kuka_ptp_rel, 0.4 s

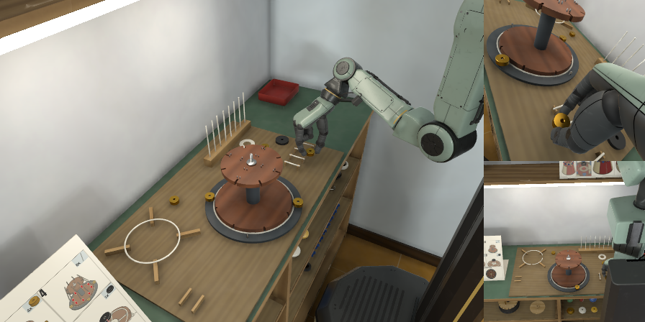R joints 29 -8 111 38 -97 -59, 410 -30 71, -14 14 -98, 76 65 -1, 12, tips 20 35 149, 21 77 150, 8 54 76, -13 51 68. Torso joints 799. Base. Camera 105 840 779, 42 -65 -63, -86 -51 -5

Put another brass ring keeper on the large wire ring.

PTP_REL {A1 -14.61, A2 2.07, A3 -0.39, A4 -6.20, A5 11.74, A6 20.29}
GRIP(0.0)
SET_thumb({thumb_x 0.1, thumb_y -0.9, thumb_z 0.2})
SET_index({index_x 0.0, index_y 0.9, index_z 0.3})
SET_ring({ring_x -0.2, ring_y 1.2, ring_z 0.9})
